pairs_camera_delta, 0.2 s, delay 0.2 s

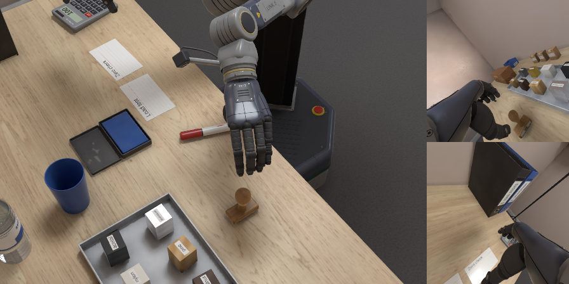R -263 -298 1176, 6 70 71, -89 -29 36, 96, tips 15 -12 123, 21 106 124, 4 106 125, -13 107 122, -28 104 102. L 48 29 1000, 7 90 44, -11 -43 90, 64, tips 15 -7 125, 21 -86 126, 4 -86 125, -12 -87 122, -28 -89 109. Camera 952, -1 -60 -80

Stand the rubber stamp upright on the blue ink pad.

R: position x=+0 y=+0 z=+0 rotation rx=+0.0 ry=+0.0 rz=+0.0 | L: position x=-1 y=+15 z=+7 rotation rx=-1.4 ry=-0.3 rz=-0.4 grip=-1 thumb thumb_x=+0 thumb_y=+0 thumb_z=+0 index index_x=+0 index_y=+0 index_z=+0 middle middle_x=+0 middle_y=+0 middle_z=+0 ring ring_x=+0 ring_y=+0 ring_z=+0 little little_x=+0 little_y=+0 little_z=+0
